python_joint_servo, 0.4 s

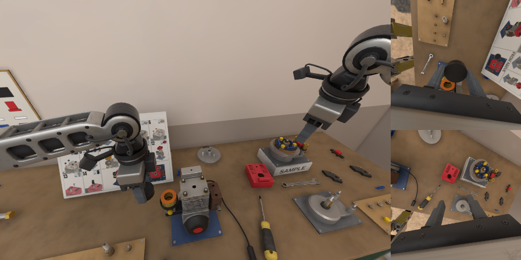R joints 107 77 -86 117 -93 98 3, 409 -362 317, 28 -11 -95, 54 -80 25, 53. L joints 85 32 -85 110 -94 94 -12, 392 87 189, 0 1 -100, 100 0 0, 50. Torso joints 450. Base. Camera 128 -14 542, 82 -13 -55, -16 -99 0
right.servo_j([1.861, 1.341, -1.494, 2.034, -1.619, 1.713, 0.051])
right.gripper.move(0.053)
left.servo_j([1.477, 0.556, -1.481, 1.922, -1.632, 1.641, -0.207])
left.gripper.move(0.050)
torso.move(0.450)
base.move(0.000, 0.000, 0.000)

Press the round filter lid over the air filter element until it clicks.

right.servo_j([1.861, 1.341, -1.494, 2.034, -1.618, 1.713, 0.051])
left.servo_j([1.479, 0.379, -1.487, 1.860, -1.639, 1.647, -0.067])
left.gripper.move(0.041)
